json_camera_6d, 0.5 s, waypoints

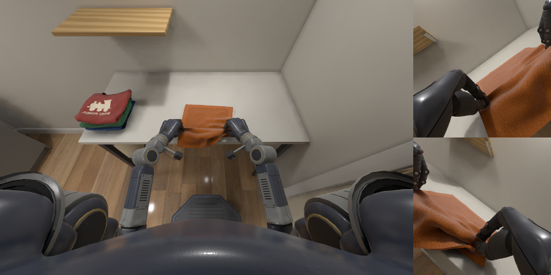R 95 -41 664, -27 2 96, -27 -96 -6, 2, tips 13 36 125, 19 53 126, 5 54 128, -13 48 122, -28 49 109. L -119 -37 668, 24 1 97, -23 97 5, 0, tips 11 -46 124, 20 -47 125, 4 -60 128, -13 -48 122, -27 -49 109. Base. Head 0 60. Camera 585, 0 -50 -87
{"right": {"position": [0.095, -0.041, 0.664], "rotation": [-0.926, 0.271, -0.264, -0.266, -0.962, -0.058], "gripper": 0.002, "thumb": [0.013, 0.036, 0.125], "index": [0.019, 0.053, 0.126], "middle": [0.005, 0.054, 0.128], "ring": [-0.013, 0.048, 0.122], "little": [-0.028, 0.049, 0.109]}, "left": {"position": [-0.119, -0.037, 0.668], "rotation": [0.942, 0.237, -0.240, -0.232, 0.972, 0.049], "gripper": 0.000, "thumb": [0.011, -0.046, 0.124], "index": [0.020, -0.047, 0.125], "middle": [0.004, -0.060, 0.128], "ring": [-0.013, -0.048, 0.122], "little": [-0.027, -0.049, 0.109]}, "base": [0.000, 0.000, 0.000], "head": [-0.001, 1.046]}

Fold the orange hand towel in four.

{"right": {"position": [0.095, -0.043, 0.670], "rotation": [-0.927, 0.267, -0.265, -0.266, -0.963, -0.042], "gripper": 0.000, "thumb": [0.019, 0.067, 0.111], "index": [0.020, 0.033, 0.118], "middle": [0.005, 0.042, 0.121], "ring": [-0.013, 0.047, 0.122], "little": [-0.028, 0.050, 0.109]}, "left": {"position": [-0.119, -0.041, 0.673], "rotation": [0.942, 0.238, -0.237, -0.234, 0.971, 0.043], "gripper": 0.000, "thumb": [0.019, -0.075, 0.111], "index": [0.019, -0.032, 0.117], "middle": [0.005, -0.046, 0.121], "ring": [-0.013, -0.048, 0.121], "little": [-0.027, -0.049, 0.109]}, "base": [0.000, 0.000, 0.000], "head": [-0.003, 1.044]}
